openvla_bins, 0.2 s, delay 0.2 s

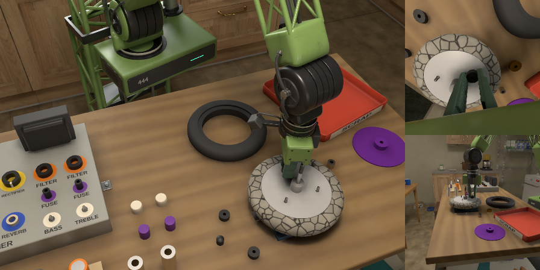R 180 78 891, 0 69 73, 4 -73 68, 21. Base. Camera 769, 0 -68 -73

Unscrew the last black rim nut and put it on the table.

128 128 128 128 85 82 1 128 128 128
